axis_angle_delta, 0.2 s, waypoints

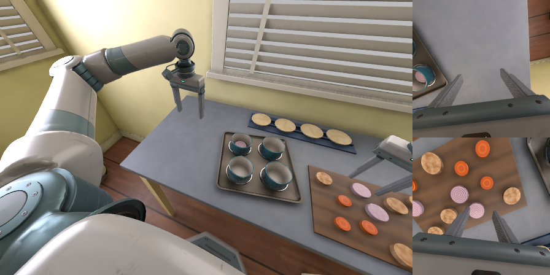R 546 -350 63, 0 1 -100, 47 88 1, 62. L 544 328 127, 0 0 -100, 0 100 0, 103. Base. Camera 126 35 502, 61 31 -73, 45 -89 0

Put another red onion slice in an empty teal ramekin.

right position: -0.1 -1.8 -0.9; rotation: -0.99 0.02 -0.17 0.4
left position: 0.0 0.0 0.0
base: 0.0 0.0 0.0
